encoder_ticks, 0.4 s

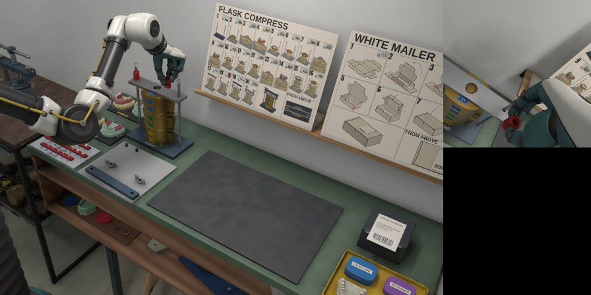R joints 33 37 92 27 -89 15, 541 -474 304, 0 0 -100, 96 -28 0, 14, tips 15 32 124, 23 61 125, 6 61 125, -10 43 56, -22 42 51. Torso joints 452. Base. Camera -558 -965 934, 78 22 -59, 30 -95 5
2421,2474,3098,2359,1036,2216,14,15,32,124,23,61,125,6,61,125,-10,43,56,-22,42,51,452,0,0,2048

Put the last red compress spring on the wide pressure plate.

2576,2406,2900,2284,1070,2114,0,15,42,121,23,55,123,6,56,123,-10,43,56,-22,42,51,452,0,0,2048
